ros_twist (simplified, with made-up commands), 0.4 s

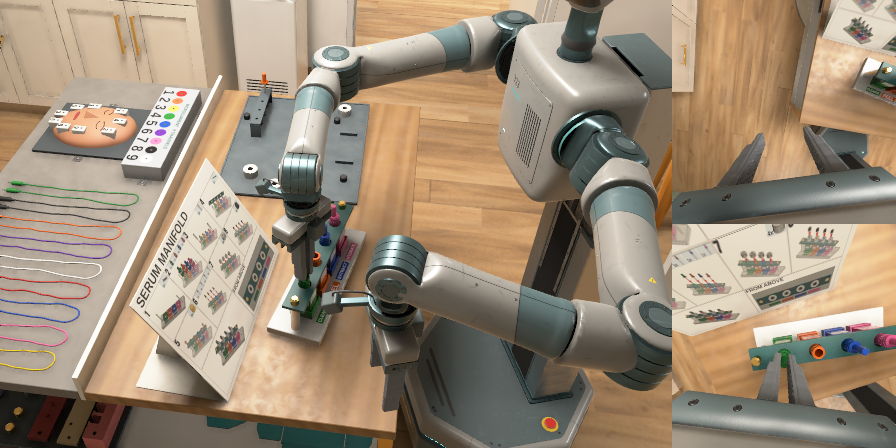R 624 146 142, 0 1 -100, -74 -68 0, 12. L 554 520 277, 0 0 -100, 0 -100 0, 71. Base. Camera 754 1086 1181, -15 -71 -69, -98 19 2

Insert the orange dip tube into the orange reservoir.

right_twist: {linear: {x: -0.001, y: 0.000, z: 0.027}, angular: {x: 0.00, y: 0.00, z: 0.00}}
right_gripper: {position: 0.022}
left_twist: {linear: {x: 0.000, y: 0.000, z: 0.000}, angular: {x: 0.00, y: 0.00, z: 0.00}}
left_gripper: {position: 0.071}
cmd_vel: {linear: {x: 0.000, y: 0.000}, angular: {z: 0.000}}
